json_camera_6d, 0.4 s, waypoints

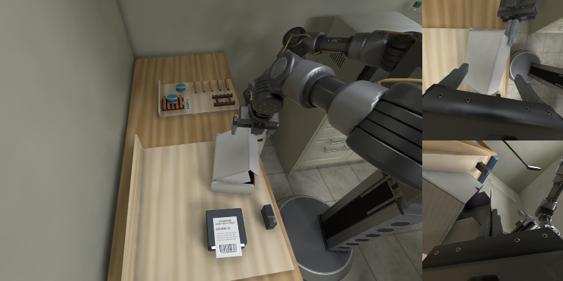R 170 -32 837, -8 78 -62, 78 -34 -53, 2. L 130 -27 694, -3 39 92, 100 8 0, 102. Base. Camera 1680, 1 -61 -79
{"right": {"position": [0.170, -0.032, 0.837], "rotation": [0.625, 0.521, 0.581, 0.777, -0.338, -0.532], "gripper": 0.002}, "left": {"position": [0.130, -0.027, 0.694], "rotation": [0.075, -0.916, 0.393, 0.997, 0.081, -0.002], "gripper": 0.102}, "base": [0.000, 0.000, 0.000]}

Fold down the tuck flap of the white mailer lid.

{"right": {"position": [0.169, -0.030, 0.837], "rotation": [0.598, 0.531, 0.600, 0.798, -0.318, -0.513], "gripper": 0.000}, "left": {"position": [0.130, -0.028, 0.695], "rotation": [0.086, -0.917, 0.390, 0.996, 0.090, -0.009], "gripper": 0.102}, "base": [0.000, 0.000, 0.000]}
